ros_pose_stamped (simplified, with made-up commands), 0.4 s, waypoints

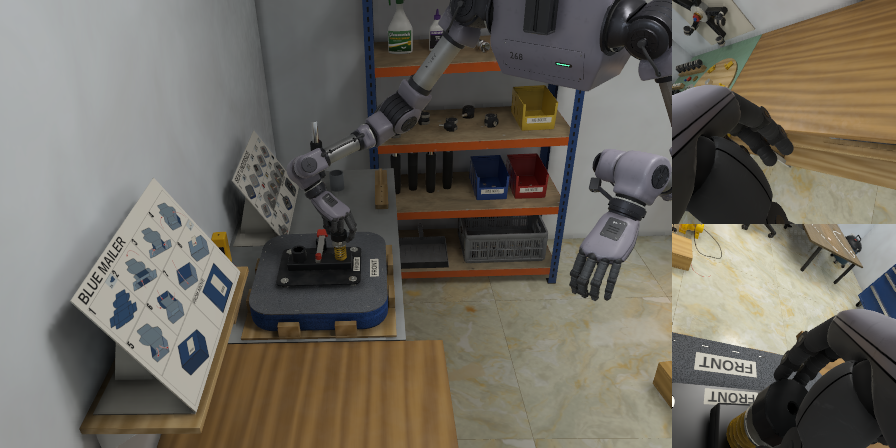R 385 -416 204, 1 -1 -100, -27 96 -1, 54, tips 15 12 124, 24 81 125, 5 82 125, -11 40 66, -27 37 59. L 389 330 417, 0 0 -100, -100 0 0, 60, tips 15 -9 125, 24 -85 126, 5 -85 125, -14 -85 122, -36 -85 110. Base. Camera 1329 711 1143, -54 -66 -52, -74 67 -7
right_pose: {position: {x: 0.3854, y: -0.4155, z: 0.2039}, orientation: {x: -0.136, y: 0.991, z: -0.004, w: 0.005}}
right_gripper: {position: 0.0545}
right_thumb: {thumb_x: 0.0150, thumb_y: 0.0119, thumb_z: 0.1239}
right_index: {index_x: 0.0236, index_y: 0.0810, index_z: 0.1251}
right_middle: {middle_x: 0.0050, middle_y: 0.0819, middle_z: 0.1254}
right_ring: {ring_x: -0.0113, ring_y: 0.0398, ring_z: 0.0662}
right_little: {little_x: -0.0270, little_y: 0.0375, little_z: 0.0591}
left_pose: {position: {x: 0.3895, y: 0.3295, z: 0.4166}, orientation: {x: 0.706, y: -0.708, z: 0.001, w: 0.001}}
left_gripper: {position: 0.0604}
left_thumb: {thumb_x: 0.0153, thumb_y: -0.0093, thumb_z: 0.1245}
left_index: {index_x: 0.0239, index_y: -0.0847, index_z: 0.1257}
left_middle: {middle_x: 0.0050, middle_y: -0.0847, middle_z: 0.1252}
left_ring: {ring_x: -0.0142, ring_y: -0.0848, ring_z: 0.1219}
left_little: {little_x: -0.0360, little_y: -0.0847, little_z: 0.1095}
base: {forward: 0.0000, left: 0.0000, turn_left: 0.000}

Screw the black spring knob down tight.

right_pose: {position: {x: 0.3868, y: -0.4172, z: 0.2055}, orientation: {x: -0.463, y: 0.886, z: 0.001, w: 0.000}}
right_gripper: {position: 0.0548}
right_thumb: {thumb_x: 0.0149, thumb_y: 0.0114, thumb_z: 0.1239}
right_index: {index_x: 0.0239, index_y: 0.0811, index_z: 0.1251}
right_middle: {middle_x: 0.0050, middle_y: 0.0821, middle_z: 0.1246}
right_ring: {ring_x: -0.0113, ring_y: 0.0398, ring_z: 0.0658}
right_little: {little_x: -0.0274, little_y: 0.0373, little_z: 0.0584}
left_pose: {position: {x: 0.3894, y: 0.3297, z: 0.4167}, orientation: {x: 0.706, y: -0.708, z: 0.001, w: 0.001}}
left_gripper: {position: 0.0600}
left_thumb: {thumb_x: 0.0153, thumb_y: -0.0096, thumb_z: 0.1245}
left_index: {index_x: 0.0240, index_y: -0.0845, index_z: 0.1257}
left_middle: {middle_x: 0.0050, middle_y: -0.0846, middle_z: 0.1252}
left_ring: {ring_x: -0.0141, ring_y: -0.0843, ring_z: 0.1218}
left_little: {little_x: -0.0359, little_y: -0.0847, little_z: 0.1095}
base: {forward: -0.0002, left: -0.0001, turn_left: 0.000}
